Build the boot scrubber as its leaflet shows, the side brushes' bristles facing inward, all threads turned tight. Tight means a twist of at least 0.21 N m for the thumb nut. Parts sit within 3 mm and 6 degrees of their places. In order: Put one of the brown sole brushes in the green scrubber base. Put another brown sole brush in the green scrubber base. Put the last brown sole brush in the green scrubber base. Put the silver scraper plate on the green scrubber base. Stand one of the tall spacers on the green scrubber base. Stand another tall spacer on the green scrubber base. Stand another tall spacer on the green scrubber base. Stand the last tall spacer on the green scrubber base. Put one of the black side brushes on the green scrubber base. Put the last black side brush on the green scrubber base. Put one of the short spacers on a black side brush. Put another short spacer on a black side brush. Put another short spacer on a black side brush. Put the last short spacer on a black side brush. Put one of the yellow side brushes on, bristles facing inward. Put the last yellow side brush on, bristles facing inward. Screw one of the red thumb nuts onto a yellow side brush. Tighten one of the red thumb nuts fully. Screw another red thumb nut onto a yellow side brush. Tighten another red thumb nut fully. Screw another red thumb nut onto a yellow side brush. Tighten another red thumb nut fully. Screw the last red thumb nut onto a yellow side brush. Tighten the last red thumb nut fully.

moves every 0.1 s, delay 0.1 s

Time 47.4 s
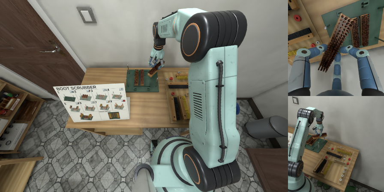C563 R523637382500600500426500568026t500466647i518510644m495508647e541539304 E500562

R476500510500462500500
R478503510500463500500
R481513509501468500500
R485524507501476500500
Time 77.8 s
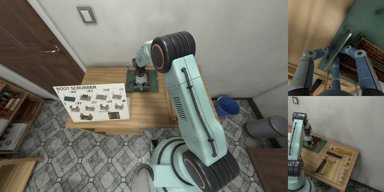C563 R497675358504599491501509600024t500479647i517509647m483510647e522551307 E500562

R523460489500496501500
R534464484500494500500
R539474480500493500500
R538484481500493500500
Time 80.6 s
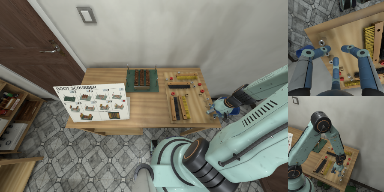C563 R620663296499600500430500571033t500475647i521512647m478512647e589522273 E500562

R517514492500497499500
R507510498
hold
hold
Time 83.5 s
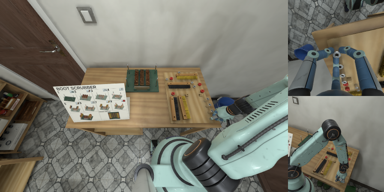C563 R629677292500600500426500567016t500486647i515508647m485509647e602532277 E500562

R494468504
R487469508
R476473517499498500500
R465480526500497501500
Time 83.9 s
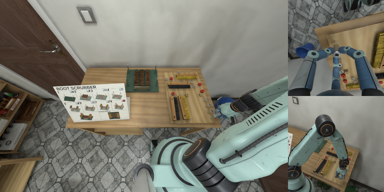C563 R627664294500600500426500568016t500486647i515508647m485509647e592524272 E500562

R459486530500498501500
R457488531500498501500
R457489531500497501500
R457489531501497501500
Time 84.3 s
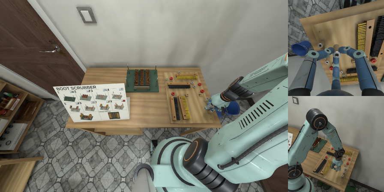C563 R610656306500600500424501565016t500486647i515508647m485509647e579519274 E500562

R457489532501497501500
R456489532
R457489531500498501500
R457489532500497501500
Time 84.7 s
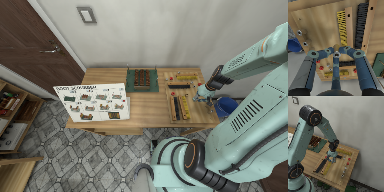C563 R591652319501600500421501562016t500486647i515508647m485509647e569517275 E500562

R457489532501497501500
R456489532501497501500
R456489531500497501500
R456489532500497501500
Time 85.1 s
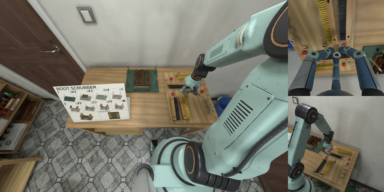C563 R572647333501600500419501558016t500486647i515508647m485509646e561517278 E500562

R457489532
R456489532501498501500
R456489531501497501500
R457489530500497501500
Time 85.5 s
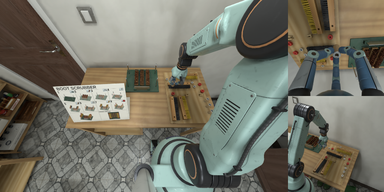C563 R553642347501600500417501555016t500486647i515508647m485509646e553520283 E500562

R457489531500497501500
R460490529500497501500
R468492523
R478495516501499501500
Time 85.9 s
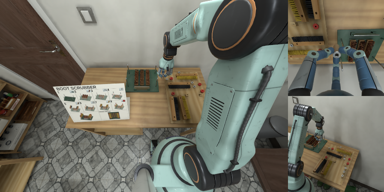C563 R535637360501600499414501552016t500486647i515508647m485509646e546525290 E500562

R489497508
hold
hold
hold
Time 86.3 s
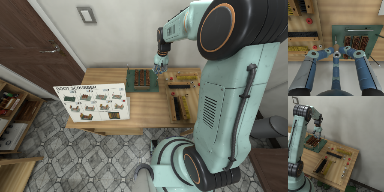C563 R528635365500600500414500551016t500486647i515508647m485509646e544527292 E500562

hold
R501509501
R502518501
R502519501
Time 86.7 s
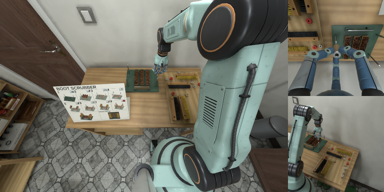C563 R529637365500600500414500551016t500486647i515508647m485509646e544528293 E500562

R501515501500500501500
R500511500m509497496
R500509500
R500507500
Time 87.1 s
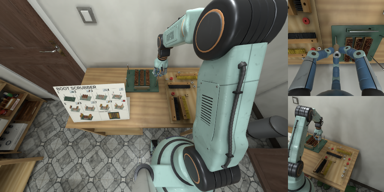C563 R529644365499600500414499551016t500486647i515508647m485509646e543530296 E500562

R500506500
R500503500i491496495m508495496
R500501500
hold
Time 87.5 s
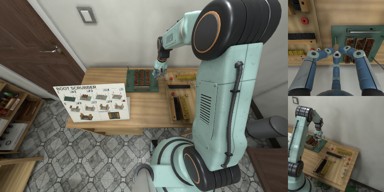C563 R529646365499600500414499551016t500486647i515508647m486510646e543531297 E500562

hold
R500511500
R500522500
R500529500
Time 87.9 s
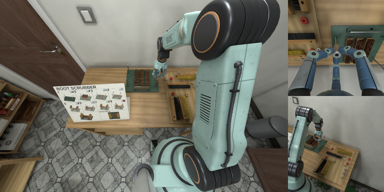C563 R529648365499600500414499551016t500486647i515508646m486509646e543532298 E500562

R500530500
R500532499
R500531500
R500530500
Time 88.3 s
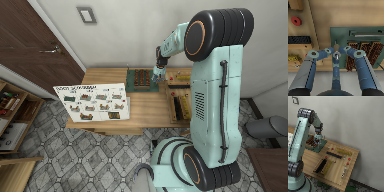C563 R529662365499600500414499551016t500486647i515508646m486509646e542538304 E500562

R500528500
R500522500
R501514500i491497496m508495496
R501507500
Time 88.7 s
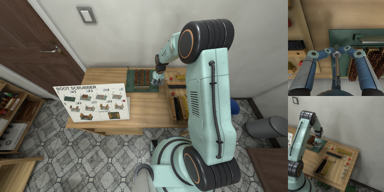C563 R529674365499600500414499551016t500486647i515508646m486509646e541545309 E500562

R500502499
hold
hold
R499500498t500508496i488494494m511493494
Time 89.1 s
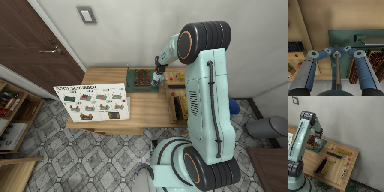C563 R529675365499600500414499551016t500486647i515509646m485509646e541546309 E500562

R499500495t500517491i477488486m522487486
R498500493t500526483i468481474m533481474
R498500491t500526482i468480473m536481471
R498500490i470481475m537481470
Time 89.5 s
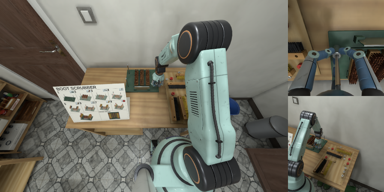C563 R529675364499600501414499551014t500488646i511508645m483509647e541545308 E500562

R498500488t500523485i473482477m538481471
R498500487m540481470
R498500486t500521485i475482476m541479470
R498501485
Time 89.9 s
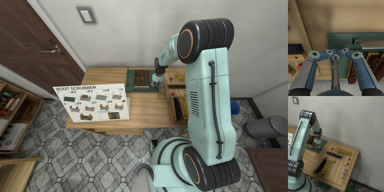C563 R528675362499600502414498551012t500493643i506507643m477510648e540544307 E500562

R498501485
R497501486t500516489i480488482
R496499491i482485483m528499483
R497500492t500514491
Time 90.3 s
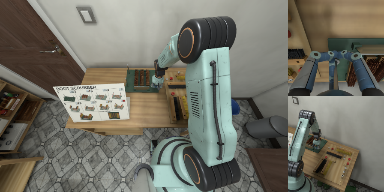C563 R527675358499600501414499551000t500498639i500507639m490492639e540543307 E500562

R497501490t500515490i483482483m528498482
R496501488t500516489i482481482m530497481
R496501486i482481482
Rt500517489
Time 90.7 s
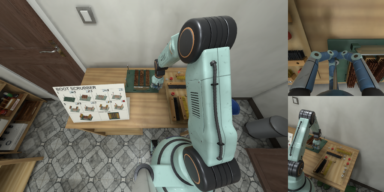C563 R527675356498600498414499551000t500498641i499508639m489491640e540542306 E500562

Rt500514491i485483486m527500485
Rt500508495i491487492m520503491
Rt500502498i498491497m513507496
R499499499500500500500t500495502i506496502m506512502
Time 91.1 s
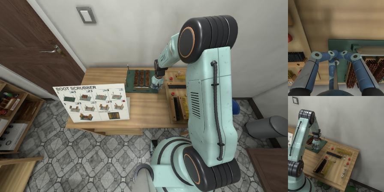C563 R527675355498600497414500552000t500498642i499508641m489491641e539542305 E500562

Rt500492503i509499504m502514504
Ri507500503
hold
Ri502500501
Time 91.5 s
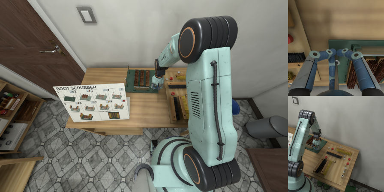C563 R527675355498600496415500552006t500491644i507507644m486494643e540542307 E500562

Rt500507496i491494494m514506496
Rt500517489i479487483m526499485
Rt500522485i474484477m532495478
Rt500514491i485489487m524499486
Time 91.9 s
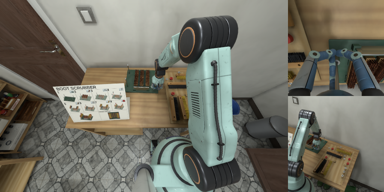C563 R527675355498600496415500552000t500493643i502505641m489493642e540542306 E500562

Rt500506496i496493496m515504494
Rt500499500i510498505m508509499
Rt500493503i517502509m500513504
Ri515502508
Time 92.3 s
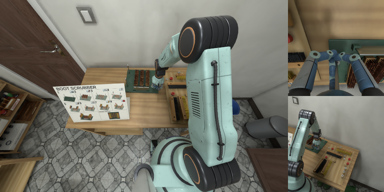C563 R527675355497600497415500552002t500494642i494504637m488493641e540542306 E500562

hold
Rt500501500i501499501m506510501
Rt500512493i485491489m519503491
R497501502t500511494i486491490m517501492
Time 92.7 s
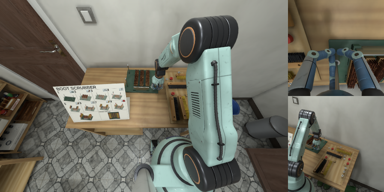C563 R527675355497600496415500552007t500489644i508506644m487494643e540542306 E500562

R498501506t500498499i500499498m507506498
R499501511t500484503i516507504m492514504
R499502514t500479504i521510506m485519506
R499503515i517509505m483522507
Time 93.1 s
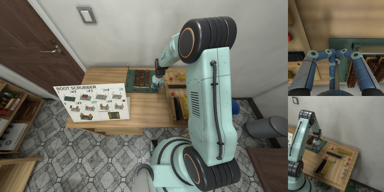C563 R527675357498600497415500552006t500488643i506505642m488492640e540543307 E500562

R499503515m480526509
R498505513t500498500m479529510
Rt500501500i501500500m492518503
Rm503501500
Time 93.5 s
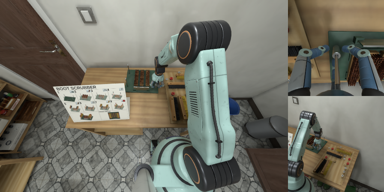C563 R528676362498600497414500552042t500471646i522514647m472515647e541546309 E500562

R501499499m507494499
Rt500501500
Rm504496499
hold
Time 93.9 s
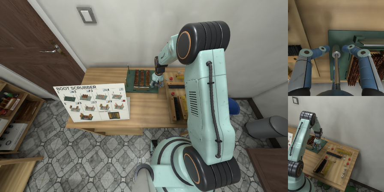C563 R528676363498600497414500552039t500473646i522513647m475515647e540546309 E500562

R500494500t500501500
R500481500m501499500
R500466500
R500454500
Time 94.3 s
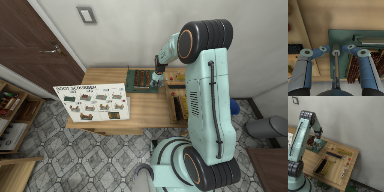C563 R528672363498600497414500552037t500474646i522513647m477514647e541544307 E500562

R505451497
R515456491500501500500
R528469484500502500500t500501500i498498499m503498499
R539489478500503499500t500505498i493496497m507496497
